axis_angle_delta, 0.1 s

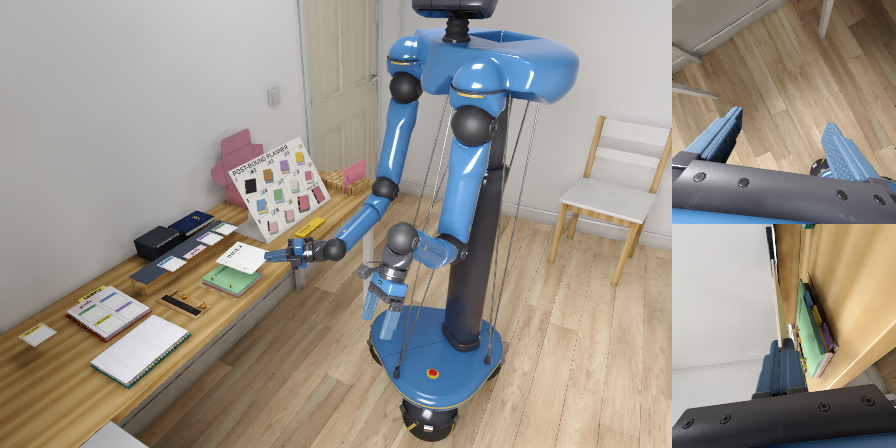R 643 -24 72, 96 -28 -9, -11 -6 -99, 2. L 445 457 141, 39 25 -89, 10 -97 -23, 94. Base. Camera 745 1227 919, -23 -83 -51, -96 28 -4

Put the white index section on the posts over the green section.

right position: -0.1 0.0 0.1; rotation: -0.01 -1.00 0.08 0.1; gripper: 0.0
left position: -0.1 -0.1 0.1; rotation: 0.55 -0.83 0.02 0.1
base: 2.4 1.1 0.1
